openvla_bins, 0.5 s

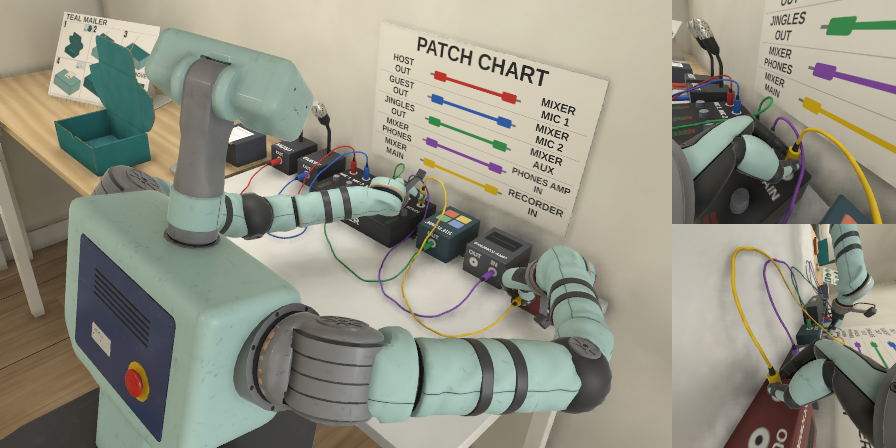R 364 147 1171, 34 54 77, -70 -40 59, 1, tips 16 31 104, 14 50 105, 5 38 53. L 204 -68 1428, 76 27 59, 41 49 -76, 0, tips 15 -31 104, 14 -50 106, 5 -38 53. Base. Camera 1554, 3 -85 -53

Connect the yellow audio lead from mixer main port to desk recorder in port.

133 126 131 128 128 128 0 128 128 128 128 128 128 128 128 128 129 133 131 128 128 128 0 128 128 128 128 128 128 128 128 128 128 128 128
